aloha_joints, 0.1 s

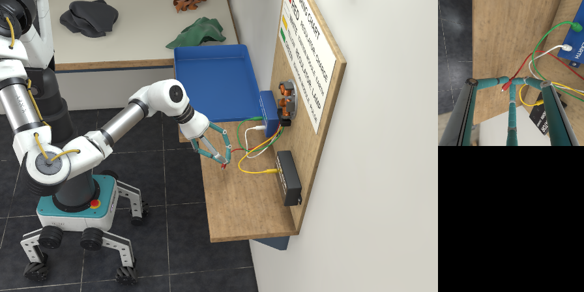R joints 43 54 -65 120 29 -75 75, 619 -244 921, 57 -3 -82, 81 -19 56, 6, tips 0 -12 199, 5 6 197, -4 7 197. Torso joints 426. Base. Camera 604 -1173 1944, 0 69 -72, 100 4 3
[0.757, 0.949, -1.132, 2.101, 0.498, -1.307, 1.317, 0.03, 0.000, -0.012, 0.199, 0.005, 0.006, 0.197, -0.004, 0.007, 0.197, 0.426, 0.000, 0.000, 0.000]

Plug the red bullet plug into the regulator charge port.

[0.800, 1.062, -1.191, 2.073, 0.504, -1.141, 0.928, 0.11, 0.000, 0.010, 0.190, -0.015, -0.009, 0.187, 0.015, -0.009, 0.187, 0.426, 0.000, 0.000, 0.000]
